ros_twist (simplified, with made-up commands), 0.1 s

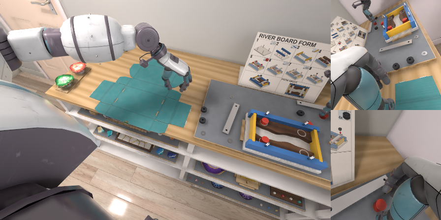R 891 -363 62, 0 0 -100, 71 -70 0, 45, tips 21 25 153, 30 91 155, 6 91 154. L 561 280 146, 0 0 -100, -50 86 0, 33, tips 21 -32 153, 30 -85 155, 6 -84 154. Base. Camera 108 40 675, 49 32 -81, 55 -84 0

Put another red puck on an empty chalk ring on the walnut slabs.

right_twist: {linear: {x: -0.002, y: 0.004, z: -0.064}, angular: {x: 0.00, y: 0.00, z: -0.04}}
right_gripper: {position: 0.034}
right_thumb: {thumb_x: 0.000, thumb_y: 0.015, thumb_z: 0.000}
right_index: {index_x: 0.000, index_y: -0.015, index_z: 0.000}
right_middle: {middle_x: 0.000, middle_y: -0.020, middle_z: 0.000}
left_twist: {linear: {x: 0.000, y: 0.000, z: 0.000}, angular: {x: 0.00, y: 0.00, z: 0.00}}
left_gripper: {position: 0.032}
left_thumb: {thumb_x: 0.000, thumb_y: 0.000, thumb_z: 0.000}
left_index: {index_x: 0.000, index_y: 0.000, index_z: 0.000}
left_middle: {middle_x: 0.000, middle_y: 0.000, middle_z: 0.000}
cmd_vel: {linear: {x: 0.000, y: 0.000}, angular: {z: 0.00}}
